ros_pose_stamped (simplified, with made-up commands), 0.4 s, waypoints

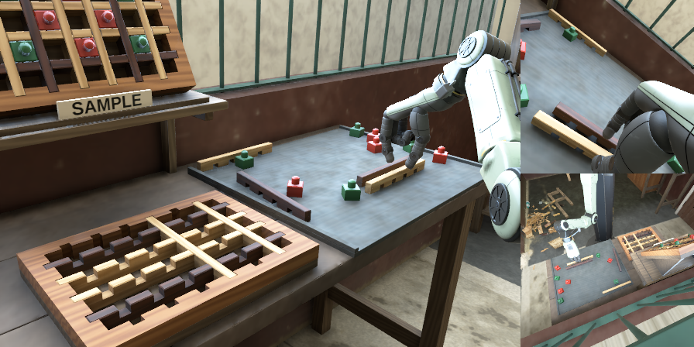R 545 -10 63, -1 1 -100, 84 54 0, 15, tips 19 32 148, 20 80 150, 8 53 90, -13 49 79. Base. Camera -332 433 393, 92 -14 -37, -15 -99 3
pose: {position: {x: 0.5449, y: -0.0104, z: 0.0629}, orientation: {x: -0.482, y: -0.876, z: -0.001, w: 0.004}}
gripper: {position: 0.0150}
thumb: {thumb_x: 0.0192, thumb_y: 0.0324, thumb_z: 0.1484}
index: {index_x: 0.0201, index_y: 0.0804, index_z: 0.1504}
middle: {middle_x: 0.0082, middle_y: 0.0525, middle_z: 0.0898}
ring: {ring_x: -0.0131, ring_y: 0.0486, ring_z: 0.0792}
base: {forward: 0.0000, left: 0.0000, turn_left: 0.000}

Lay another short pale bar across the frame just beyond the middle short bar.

pose: {position: {x: 0.5457, y: -0.0125, z: 0.0590}, orientation: {x: -0.485, y: -0.874, z: -0.001, w: 0.000}}
gripper: {position: 0.0144}
thumb: {thumb_x: 0.0192, thumb_y: 0.0325, thumb_z: 0.1484}
index: {index_x: 0.0197, index_y: 0.0803, index_z: 0.1505}
middle: {middle_x: 0.0082, middle_y: 0.0526, middle_z: 0.0900}
ring: {ring_x: -0.0132, ring_y: 0.0489, ring_z: 0.0788}
